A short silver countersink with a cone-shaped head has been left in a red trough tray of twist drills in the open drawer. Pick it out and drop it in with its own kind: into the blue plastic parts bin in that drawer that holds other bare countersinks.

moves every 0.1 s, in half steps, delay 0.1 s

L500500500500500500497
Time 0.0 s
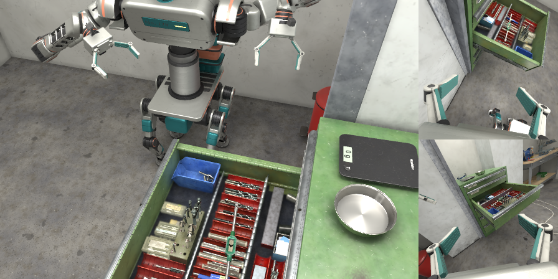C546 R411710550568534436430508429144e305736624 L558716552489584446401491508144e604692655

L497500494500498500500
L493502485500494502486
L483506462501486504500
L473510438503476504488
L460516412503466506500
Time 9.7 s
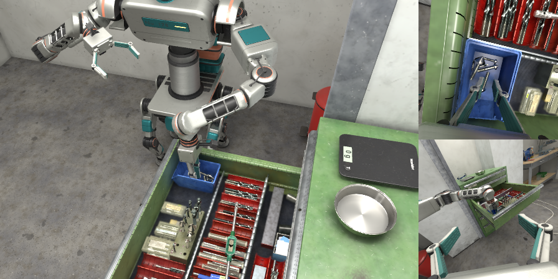C546 R411710550568534436430508429144e305737623 L478788478507599489471491405024e543716532

hold
hold
L500490500
L498476500
L497448505
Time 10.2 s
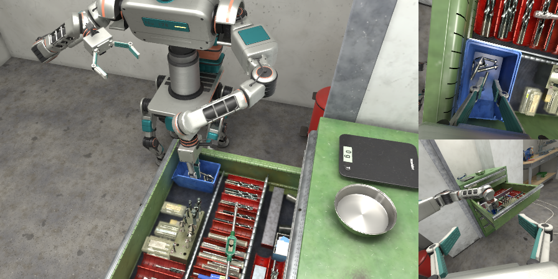C546 R411710550568534436430508429144e305737623 L478787478508599489471491405024e543716532

L495424509
L492398512
L491380516498502502505
L493370519495502505500
L496372523487502508514
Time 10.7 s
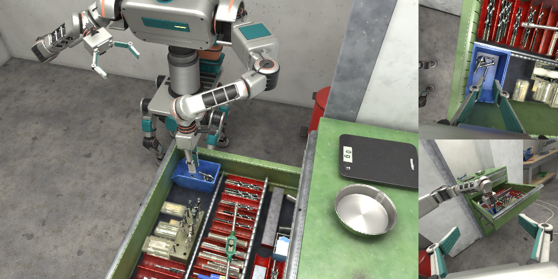C546 R411710550568534436430508429144e305737623 L476768480506599487470490405029e545706531

L503382526478502516500
L505394530471502521507
L507410529470502524500
L507424527471502521503
L506444521477502516500
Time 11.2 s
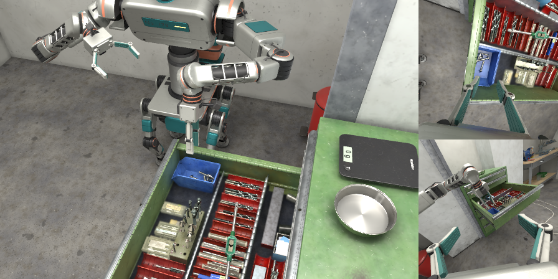C546 R411710550569534436430508429144e305737623 L477747486494595470472469409050e558700536

L505462515484502511500
L501478508
L501490504
hold
hold
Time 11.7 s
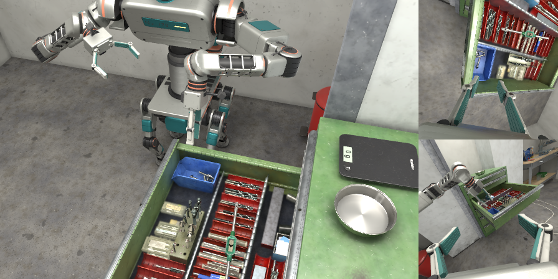C546 R411710550568534436430508429144e305737623 L477742487489592463473461412051e563700539

hold
hold
hold
hold
hold
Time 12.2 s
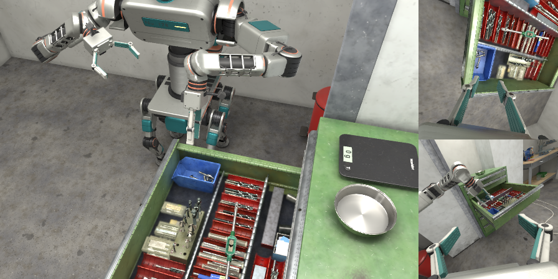C546 R411710550568534436430508429144e305737623 L478742487489592463472461412051e563700539

hold
hold
hold
hold
hold
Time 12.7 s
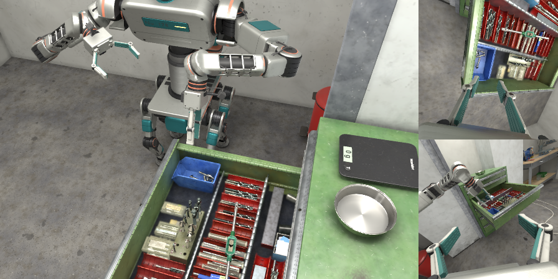C546 R411710550568534436430508429144e305737623 L478742487489592463472461412051e563700539

done
